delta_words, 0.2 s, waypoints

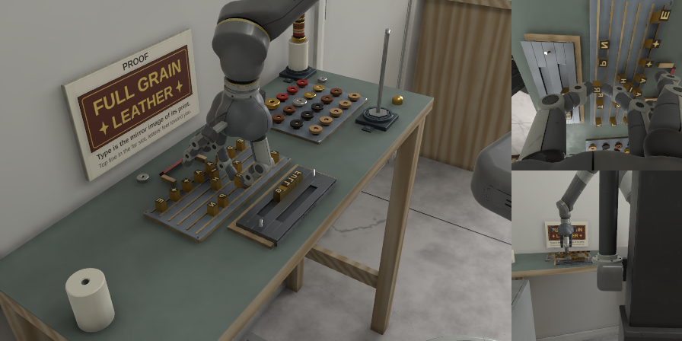R -48 563 805, -7 100 5, -81 -8 58, 11, tips 0 -18 176, 30 105 171, 0 16 178, -30 108 170. Base. Camera 631, -2 57 82, 100 3 0

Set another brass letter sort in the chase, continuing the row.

R right 59 up 5 near 26 tipaway 4 ccw 1 tipleft 5 close 11t500508496i500492505m500485494r500497502
